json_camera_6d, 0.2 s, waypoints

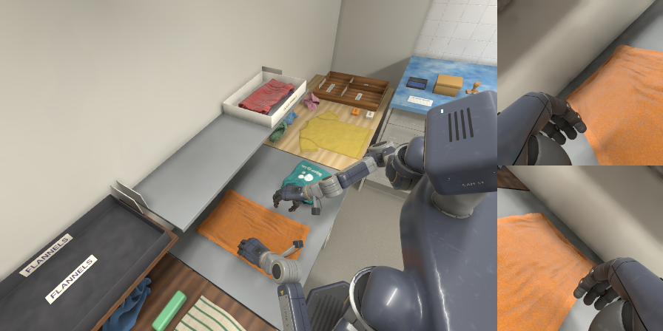R 150 178 1044, -18 63 75, -93 -35 6, 45, tips 14 17 124, 21 77 125, 4 77 125, -13 77 122, -28 79 109. L 21 328 911, -10 54 84, 67 66 -34, 45, tips 15 -17 124, 21 -77 125, 4 -77 125, -13 -77 122, -28 -79 110. Base. Camera 978, -8 -70 -71
{"right": {"position": [0.150, 0.178, 1.044], "rotation": [-0.304, 0.694, -0.653, -0.935, -0.349, 0.064], "gripper": 0.045, "thumb": [0.014, 0.017, 0.124], "index": [0.021, 0.077, 0.125], "middle": [0.004, 0.077, 0.125], "ring": [-0.013, 0.077, 0.122], "little": [-0.028, 0.079, 0.109]}, "left": {"position": [0.021, 0.328, 0.911], "rotation": [0.737, -0.523, 0.427, 0.667, 0.662, -0.342], "gripper": 0.045, "thumb": [0.015, -0.017, 0.124], "index": [0.021, -0.077, 0.125], "middle": [0.004, -0.077, 0.125], "ring": [-0.013, -0.077, 0.122], "little": [-0.028, -0.079, 0.110]}, "base": [0.000, 0.000, 0.000]}

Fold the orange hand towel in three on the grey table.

{"right": {"position": [0.186, 0.196, 1.030], "rotation": [-0.304, 0.698, -0.649, -0.943, -0.320, 0.097], "gripper": 0.045, "thumb": [0.015, 0.017, 0.124], "index": [0.021, 0.077, 0.125], "middle": [0.004, 0.077, 0.125], "ring": [-0.013, 0.078, 0.122], "little": [-0.028, 0.079, 0.109]}, "left": {"position": [0.058, 0.347, 0.898], "rotation": [0.738, -0.521, 0.430, 0.671, 0.637, -0.379], "gripper": 0.045, "thumb": [0.015, -0.016, 0.124], "index": [0.021, -0.077, 0.125], "middle": [0.004, -0.077, 0.125], "ring": [-0.013, -0.077, 0.122], "little": [-0.028, -0.079, 0.109]}, "base": [0.000, 0.000, 0.000]}
